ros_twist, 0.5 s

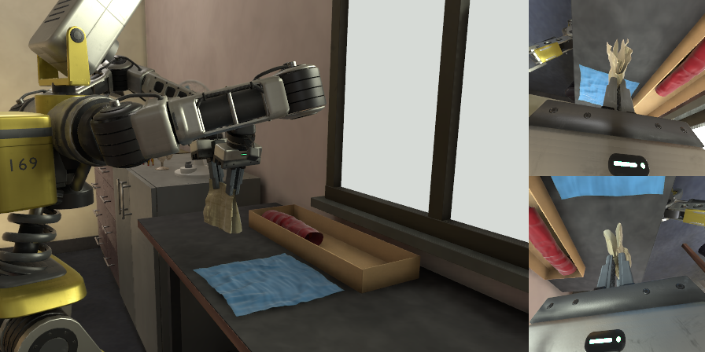R 413 -69 179, 5 27 -96, -99 12 -2, 8. L 425 3 180, -5 -27 -96, 98 -19 1, 3. Base. Camera -297 -887 414, 70 69 -18, 71 -71 1

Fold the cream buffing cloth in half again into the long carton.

right_twist: {linear: {x: 0.000, y: 0.000, z: 0.000}, angular: {x: 0.00, y: 0.00, z: 0.00}}
right_gripper: {position: 0.006}
left_twist: {linear: {x: 0.001, y: 0.001, z: -0.001}, angular: {x: 0.00, y: 0.00, z: 0.00}}
left_gripper: {position: 0.006}
cmd_vel: {linear: {x: 0.000, y: 0.000}, angular: {z: 0.000}}
